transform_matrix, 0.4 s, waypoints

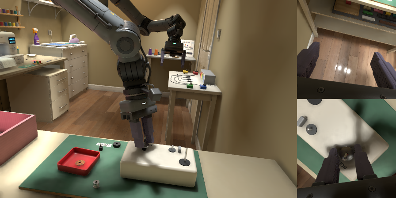R 393 -519 892, 25 -19 -95, -61 -79 0, 30. L 455 4 1034, 1 -69 -72, -100 -5 3, 94. Base. Camera 441 -1013 1190, -9 94 -33, 99 12 7
right matrix: 0.751 -0.611 0.252 0.393 -0.580 -0.792 -0.190 -0.519 0.316 -0.004 -0.949 0.892; gripper: 0.030
left matrix: 0.057 -0.998 0.014 0.455 -0.719 -0.051 -0.694 0.004 0.693 0.029 -0.720 1.034; gripper: 0.094
base: 0.000 0.000 0.000

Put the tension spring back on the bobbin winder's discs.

right matrix: 0.751 -0.611 0.252 0.393 -0.580 -0.792 -0.191 -0.519 0.316 -0.003 -0.949 0.900; gripper: 0.036
